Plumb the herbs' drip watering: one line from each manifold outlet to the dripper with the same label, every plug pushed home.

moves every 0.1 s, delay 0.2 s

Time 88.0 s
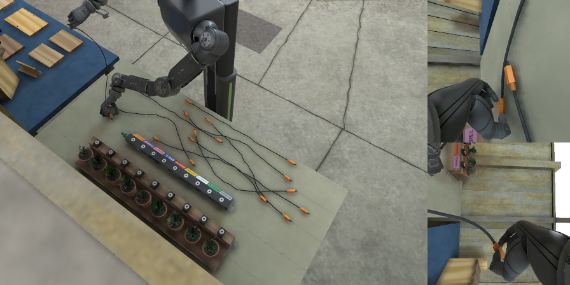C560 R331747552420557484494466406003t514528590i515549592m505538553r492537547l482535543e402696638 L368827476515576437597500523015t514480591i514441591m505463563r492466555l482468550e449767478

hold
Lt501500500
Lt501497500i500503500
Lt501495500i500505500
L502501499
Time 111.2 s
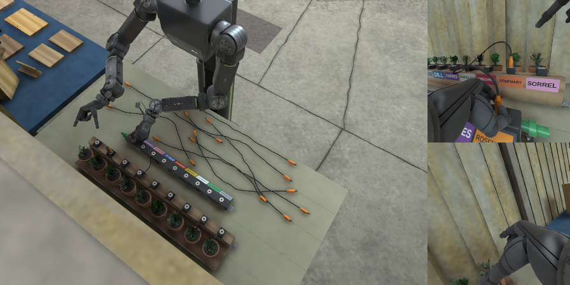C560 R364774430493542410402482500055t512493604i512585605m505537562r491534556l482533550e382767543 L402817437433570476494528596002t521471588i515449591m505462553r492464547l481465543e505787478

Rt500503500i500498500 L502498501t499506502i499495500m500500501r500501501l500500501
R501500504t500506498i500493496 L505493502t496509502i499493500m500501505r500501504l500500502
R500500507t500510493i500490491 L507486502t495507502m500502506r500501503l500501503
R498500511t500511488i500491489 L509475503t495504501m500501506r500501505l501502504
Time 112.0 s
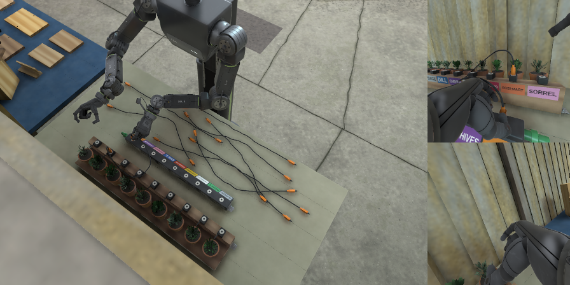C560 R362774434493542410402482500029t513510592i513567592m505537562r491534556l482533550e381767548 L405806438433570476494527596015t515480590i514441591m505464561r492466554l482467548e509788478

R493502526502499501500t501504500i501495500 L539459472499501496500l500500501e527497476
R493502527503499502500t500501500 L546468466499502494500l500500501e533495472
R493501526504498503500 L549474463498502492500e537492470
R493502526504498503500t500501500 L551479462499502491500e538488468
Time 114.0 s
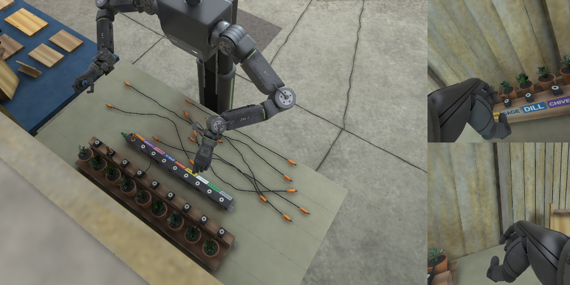C560 R350778477494561421406469483015t514520591i514559592m505537563r492534556l482533550e371738588 L484778378470593477521530593015t515480590i514441591m505464562r492466556l482467550e571745443

L506499497
hold
hold
hold
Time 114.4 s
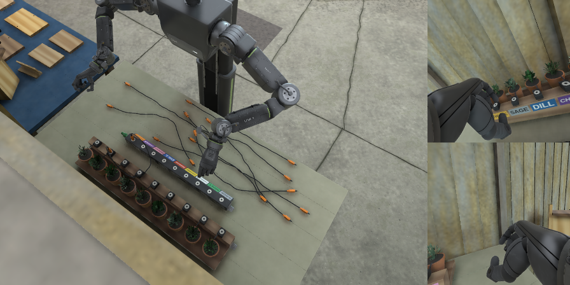C560 R349778479494561421407469483015t514520591i514559592m505537563r492534556l482533550e371736588 L488778376472593476521530593015t515480590i514441591m505464562r492466556l482467550e573742443

hold
hold
L500500502
R500500502
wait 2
R500499501
hold
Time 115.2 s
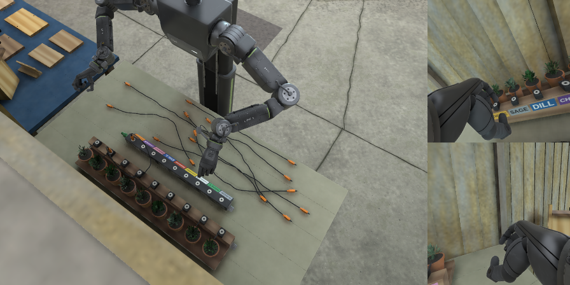C560 R349778479494561421407469483015t514520591i514559592m505537563r492534556l482533550e371736589 L488778376472593476521530593015t515480590i514441591m505464562r492466556l482467550e573742443

hold
B497503500
B489511500
B478522500
B468532500
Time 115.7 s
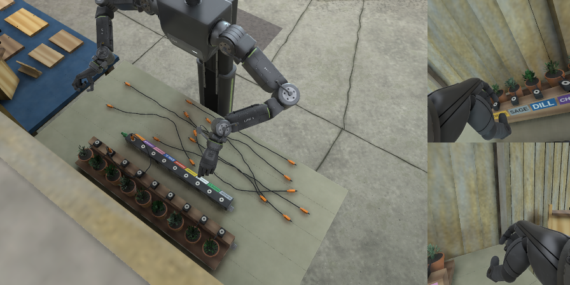C560 R350779479494561421406469483015t514520591i514559592m505537563r492534556l482533550e374736589 L489778376473593476521530593015t515480590i514441591m505464562r492466556l482467550e575742443

B461538501
B458541501
B460539500
B467533500
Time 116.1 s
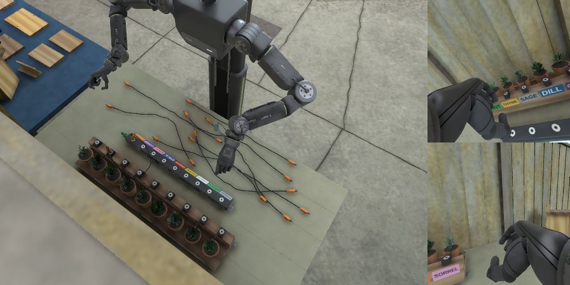C560 R373778482494561421407468483015t514520591i514559592m505537563r492534556l482533550e394736592 L512778380472593476521530593015t515480590i514441591m505464562r492466556l482467550e596742447

B476523500
B488512500
hold
hold
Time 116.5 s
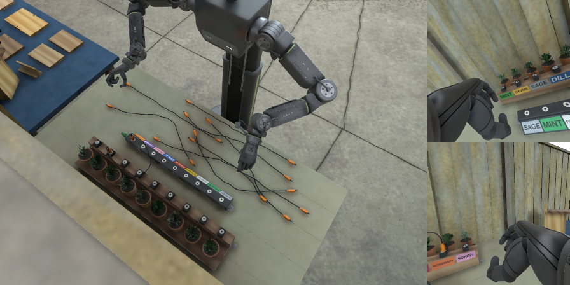C560 R388777485494561421407468483015t514520591i514559592m505537563r492534556l482533550e409736594 L527778383472593476521530593015t515480590i514441591m505464562r492466556l482467550e611742449

hold
hold
hold
hold
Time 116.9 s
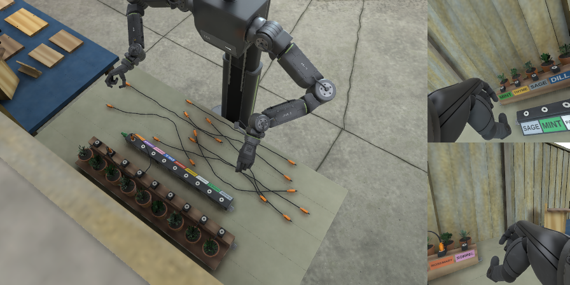C560 R386778484494561421407469483015t514520591i514559592m505537563r492534556l482533550e409736594 L524778382472593476521530593015t515480590i514441591m505464562r492466556l482467550e610742449

hold
hold
R510504503 L510504504
R524509506 L522509509
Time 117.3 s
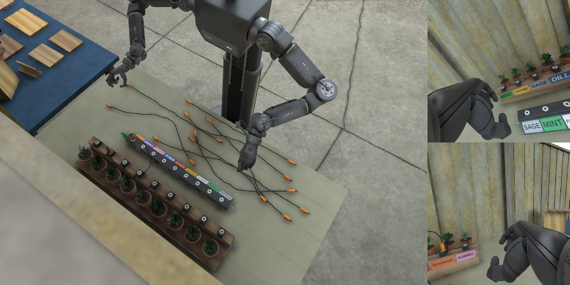C560 R386778485494561421407469483015t514520591i514559592m505537563r492534556l482533550e409736594 L525778382472593476521530593015t515480590i514441591m505464562r492466556l482467550e610742449

R542515510 L537515515
R554519512 L545519519e529481529
R560522513 L550523521
R561523513 L552524522500501497500
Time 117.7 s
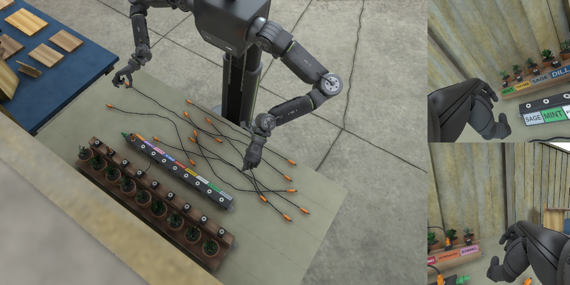C560 R398782487494561421407469483015t514520591i514559592m505537563r492534556l482533550e411740596 L535782386472593476521530593015t515480590i514441591m505464562r492466556l482467550e618735454

R559524513 L553524521499502491500
R557523513e522531502 L551523520498503484500e516503540
R553522512501499501500e521529501 L546523518497504479500e510507536
R548520510504498502500 L540521517497505478500e506512533
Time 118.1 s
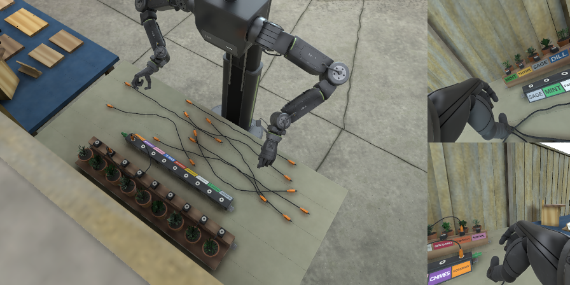C560 R418791491494561421407468483015t514520591i514559592m505537563r492534556l482533550e418750597 L553790393478595476526529592015t515480590i514441591m505464562r492466556l482467550e626736470

R539516508509495506500 L532517514498504481500e503513527
R531512506513493509500 L525514512499504485500e501512523
R525510504517491511500 L520511509499503487500e500512519
R522509503518491512500 L517510508499503488500e498513518
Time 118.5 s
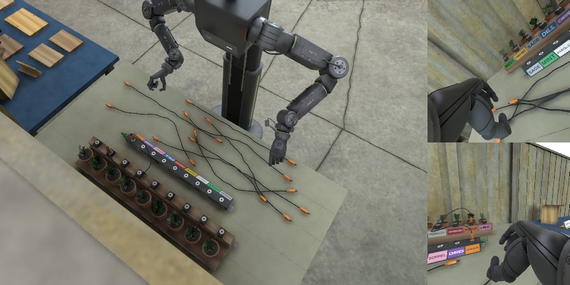C560 R432797494493567426410465476015t514520591i514559592m505537563r492534556l482533550e423757597 L565797398499596474536525590015t515480590i514441591m505464562r492466556l482467550e627740480

R521508503519491512500 L516509507498502489500e498511516
R521508503518491512500e513513499 L515509507498502490500e499507514
R520508503518490512500e520517502 L516509508499502490500e500503511
R520508503518490512500e527520505 L515509508499502490500e499505511
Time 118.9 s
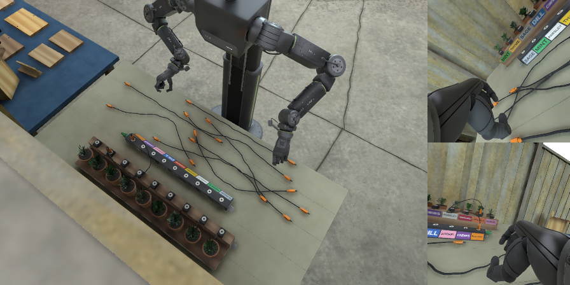C560 R440800496489580442418459459015t514520591i514559592m505537563r492534556l482533550e425761595 L572800400511595472542522588015t515480590i514441591m505464562r492466556l482467550e627744486

R519507503518490513500e529520504 L515509507499502490500e498508513
R519507502518491513500e531521502 L514509506499502490500e498507512
R518508502518491513500e533521501 L514509506499503491500
R518509502518491513500e535520500 L514510507499503491500
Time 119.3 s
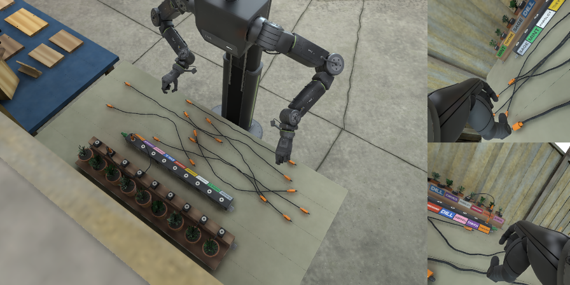C560 R446803497482589458430459442015t514520591i514559592m505537563r492534556l482533550e435768596 L577803402521593470547517587015t515480590i514441591m505464562r492466556l482467550e626746490

R518509502518491513500e538519500 L514510507499502491500
R518509502518491512500e540518499 L513510507499502490500
R518509502518491512500e542517498 L513510507499502491500
R518510503518491513500e543516497 L513510506499502491500
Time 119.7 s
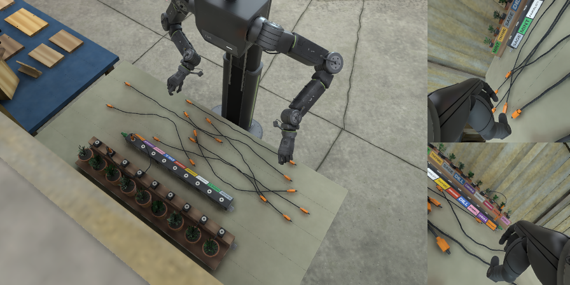C560 R452806498472593476443464426015t514520591i514559592m505537563r492534556l482533550e447775596 L582807404530590468551513585015t515480590i514441591m505464562r492466556l482467550e626746492

R518511503518491513500e545514496 L513510506499502491500
R518512503519491513500e546511496 L514511506499502491500
R518512502519491512500e547508495 L514512507499502491500
R518513502518491512500e547505495 L514513507499502491500
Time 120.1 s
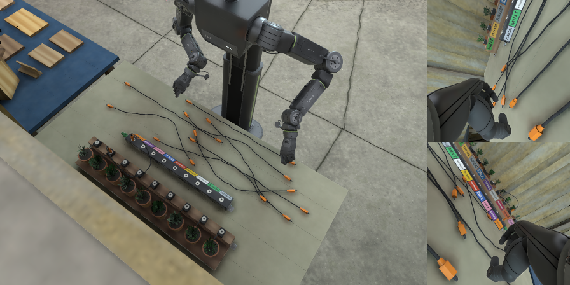C560 R458810499460591492456474414015t514520591i514559592m505537563r492534556l482533550e462780595 L587810406539586466554508583015t515480590i514441591m505464562r492466556l482467550e627747494

R519515503518491512500e548503495 L513513507498502491500
R518516503518491512500e545501495 L512514506499502491500
R516516503516492511500e534501493 L510515505499502492500
R512515502514493510500e520501492 L508514504499502493500
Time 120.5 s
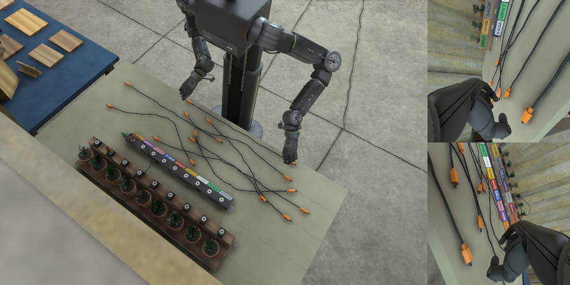C560 R464815500447585507468488406015t514520591i514559592m505537563r492534556l482533550e478781593 L593815408547581464557504582015t515480590i514441591m505464562r492466556l482467550e626748497

R508514501510495507500 L505512503499502495500
R504511500507496505500 L502509502499501496500
R501507500504498502500
R500503501502499501500
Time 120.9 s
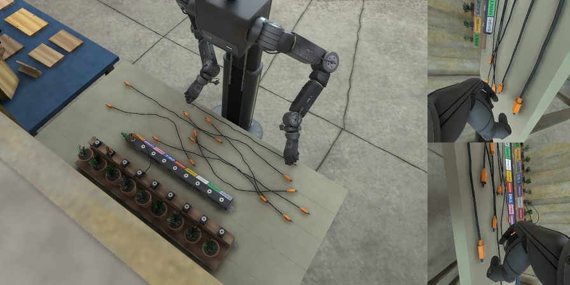C560 R468819501438577514476498403015t514520591i514559592m505537563r492534556l482533550e484781591 L595819409551577462559501581015t515480590i514441591m505464562r492466556l482467550e624751499

hold
hold
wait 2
L499500501
R498500500
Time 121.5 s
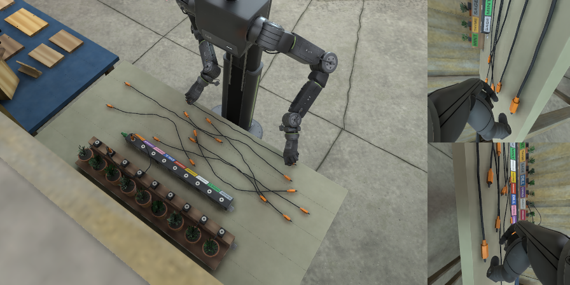C560 R468820501437577515477500403015t514520591i514559592m505537563r492534556l482533550e484782590 L595820409552577462559500581015t515480590i514441591m505464562r492466556l482467550e624751499

R497501499
hold
hold
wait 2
R498504502 L499503502
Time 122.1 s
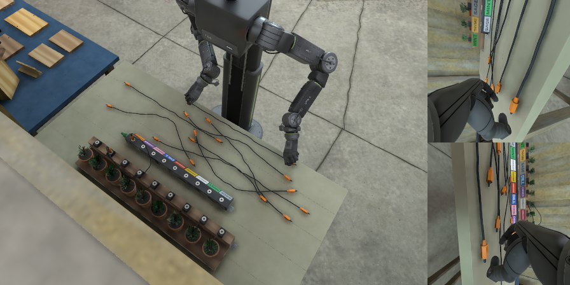C560 R467820501437577515477500403015t514520591i514559592m505537563r492534556l482533550e483782590 L595820409552577462559500581015t515480590i514441591m505464562r492466556l482467550e624751499

R497508503500501500500 L499507503
R497513503500502500500 L499512504501500500500
R498515502500503500500 L499514504
R498515501 L499515503
R499514501 L499513502
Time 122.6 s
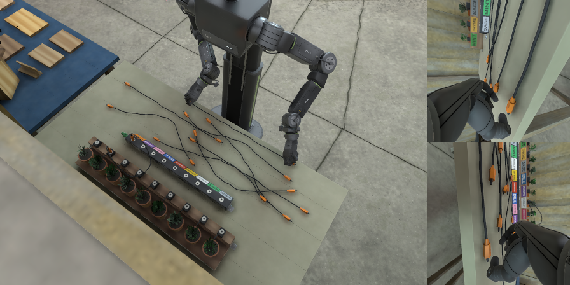C560 R467823502438576516475500403015t514520591i514559592m505537563r492534556l482533550e483782590 L595823410552577462559500581015t515480590i514441591m505464562r492466556l482467550e622753500

R499511501 L499510501
R499508501 L499507501
hold
R499502500500500499500
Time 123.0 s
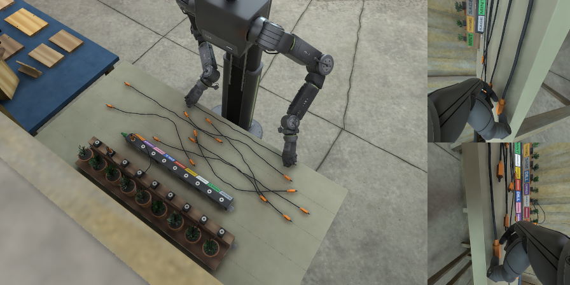C560 R467828502438576517474500403015t514520591i514559592m505537563r492534556l482533550e483782589 L595827410552577463559500581015t515480590i514441591m505464562r492466556l482467550e621756500

R499502500 Lt500500501i500500501
Rt501503500i500497500 Lt500498501i500502501
Rt501505500i500495500 Lt501496501i501504501
Lt501496500i501505500
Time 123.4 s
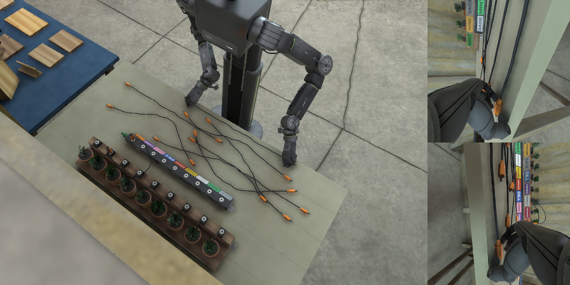C560 R467828502438577517474500403015t513520590i514559591m505537563r492534556l482533550e483782589 L595828411552577462559500581015t514480590i514441591m505464562r492466556l482467550e620756501

Ri501495500 L500502500i501505500
Ri501495500 Lt501498500i501505500
Li500505500
Rt501502500i501495500 Lt500498500
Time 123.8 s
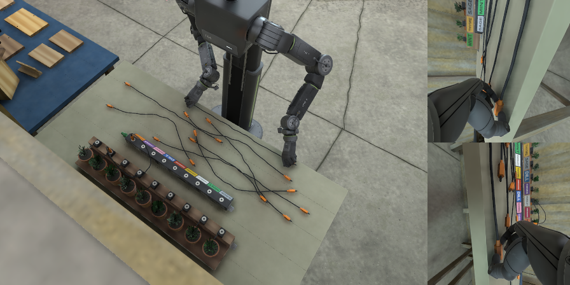C560 R466828501438577516474500403009t514524590i514556591m505537563r492534556l482533550e483782589 L595828410552577462559500581009t514476590i514444591m505464562r492466556l482467550e620756500

Rt501502500 Li501505500
Rt501503500i501495500 Lt501497500i501505500
Rt500499500i500499500
Rt501503498i501495498m500500498r500500499l500500499 Lt500497500i500505500
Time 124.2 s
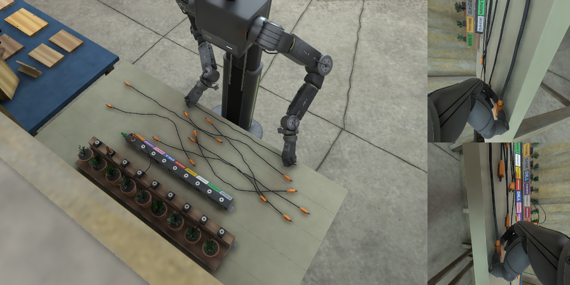C560 R466828502438577516474500403006t514526590i515553591m505537563r492534556l482533550e483782589 L595828410551577462559500581006t514474590i515447591m505464562r492466556l482467550e620756500

Rt502508496i502491495m500500497r500500497l501500498 Lt500500499i500502499
Rt502512494i502488494 Lt501495497i501507497m500500498r500500498l500500498
R500502501t502511495m500500497l501500498 Lt502490495i503511494m500500497
Rt502512495i501491497m500500497r500500498l501500498 Lt502489495i503512494r500500497
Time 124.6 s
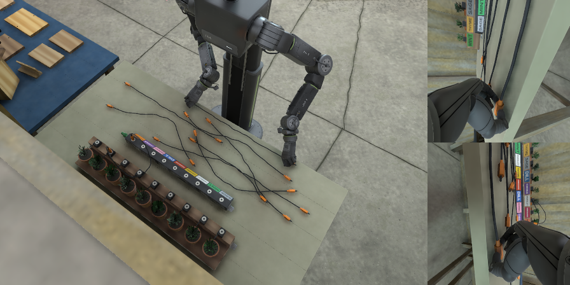C560 R466828502438577517474500403004t514527589i516550589m505537560r492534554l482533549e483782589 L595828410552577462559500581005t514473590i515448591m505464562r492466556l482467550e620756500

Rr500500498 Lt502488495i502512495m500500497l500500498
Rt503512495m500500497r500500498l500500498 Lm500500497r500500498
R499498500t503513494i502490496r500500498l500500498 L498499502i498510496r500500498l501500498
R499493498 L496494502m500500497r500500498l501499498
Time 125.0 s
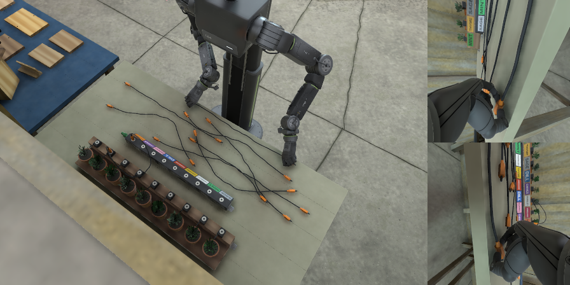C560 R467828502438577517474500403002t513528589i515549590m505537557r492533552l483533547e483782589 L595827410551577462559501581002t515472590i519451590m505464558r492466553l482467547e620756500

R498484496m500500498r500500498l500500498 L491484501t502487494i499511495r500500498
R496476492t502509496i501493498m500500498r500501498 L485474499t501491496i501508497m500500498r500500498l500500498
R491468487497502498500t501505497i499496499l500501499 L475466497501499503500t501494497i501505498m500500498r500500498l500500498
R485462482494504497500m500501498l500501499 L466461493501497506500t500495497m500499498r500500498
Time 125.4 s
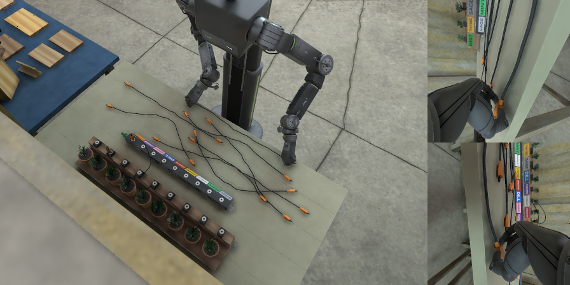C560 R466825501438577517474500403002t514528590i516549590m506537555r492533549l482533544e484782589 L593824410552577462559500581002t515472590i515451591m505464555r492466550l483466545e622754500

R479460478490507495500r500501499 L459459490502496510500r500499498e503496477
R476460476488508493500l500501499e506506480 L455460488502495512500t500494497l500499499e499501474
R472462475486510492500e512505477 L453463487502494514500e495505472
R470464475485510492500e511505474 L452465487502494516500
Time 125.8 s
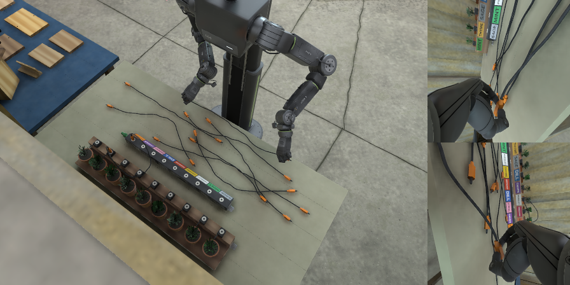C560 R462813495442581514469494405004t515527590i515549591m506538553r492535548l482534543e485784584 L582812408547581465556503583003t515472590i515451591m505463553r492466548l482466543e623753493

R469466475485511492500r499501499 L452466486502493517500r499499499
R468467475485511492500t501508497i501495498 L452467485502493517500t500492496i501506497
R467468474484511491500t501506497i501496498e491508465 L451468484503493517500t500491495i501507496
R466469474484510491500r500501500e483508464 L451470484503494517500t501490495i502509496r500499500
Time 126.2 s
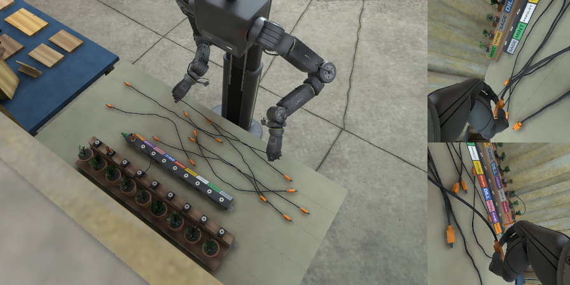C560 R452801485452588506456483412004t515527590i515549591m506538552r491535547l482535543e488786574 L566800403533590471548511587003t515472590i515451591m505463553r492465547l482465543e619757483

R466470473484510491500e476507464 L450471485502494517500t501488494i502510495
R466471474484510491500e472506463 L450471485502494517500t501487493i502511494
R466472474485510492500e470503463 L450471485502494517500
R466473475486510492500e472501464 L451473484502494516500
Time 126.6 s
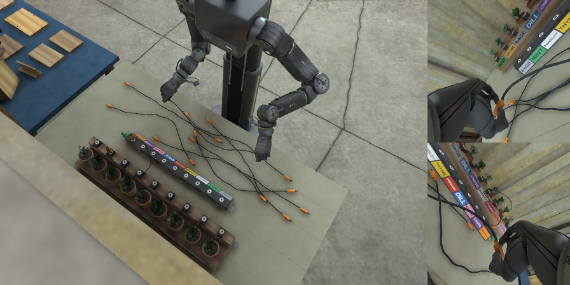C560 R441790476462592495444473422003t515527590i516549591m506538552r491536547l482535543e481789561 L548790398517595476538516591002t515472590i516451591m505463553r492464547l482465543e609763472

R469475477488508493500e474498467 L456476486502495513500e465510469
R474479480490507495500e481497472 L462479489501496511500e475500469
R481484486492505496500 L472484492501497508500e485494474
R486489491 L480488495500498506500e491493480
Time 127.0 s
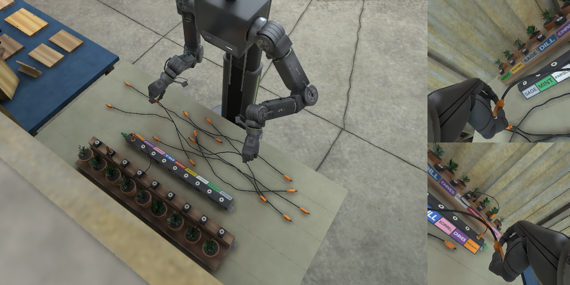C560 R430782466470594484433468434003t515527590i516549591m506538552r491536547l482535543e472789550 L532782392502598479529519594002t515472590i515451591m505463553r492464547l482465543e598767460

R493493496497502499500 L489493498
R496496499498501500500 Lt501491496i501508496
Lt501494497i501505498m500499499
hold
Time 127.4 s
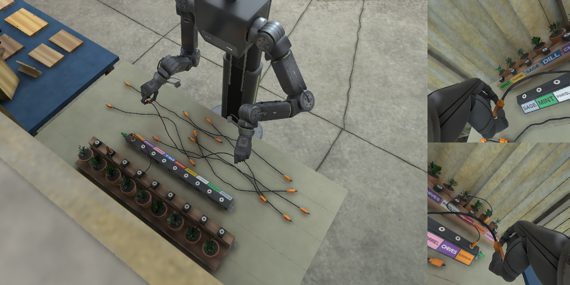C560 R426778463472594480429466438003t515527590i516549591m506538552r491536547l482535543e470788546 L525778390497598480525521595002t515472590i515451591m505463553r492464547l482465543e595766455

Lt500494497
L500499501
hold
hold
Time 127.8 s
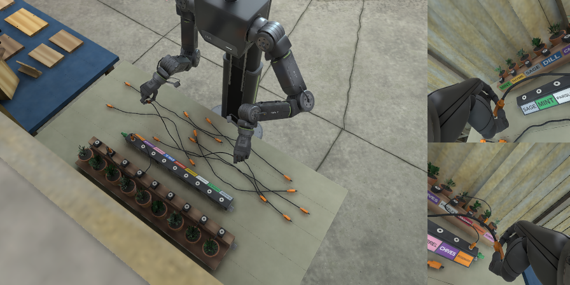C560 R426778462472594480429465439003t515527590i516549591m506538552r491536547l482535543e470788546 L525778390496598479525521594003t515472590i516451591m505462552r492464547l482465543e595766455

R500499502 L499499501
hold
hold
R500499502 L499499502
hold
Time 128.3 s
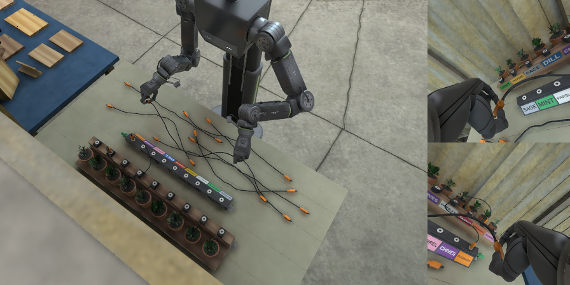C560 R426778463472594480429465439003t515527590i516549591m506538552r491536547l482535543e470788546 L524778390496598479525521594003t515472590i516451591m505462552r492464547l482465543e595766455

hold
B503502500
B513510500
R500500500 B526519500
B538528500
Ri500497499 B543532501
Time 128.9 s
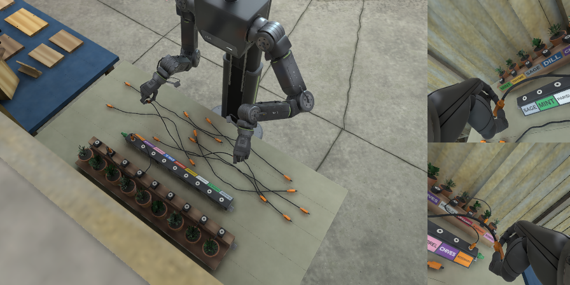C560 R426777460472594479429465439003t515527590i516549591m506538552r491536547l482535543e470788539 L524777388496598479525522594003t515472590i516451591m505462552r492464547l482465543e595766449

B543532501
Rt501507497i501496499 B536527500
B525518500
B511508500
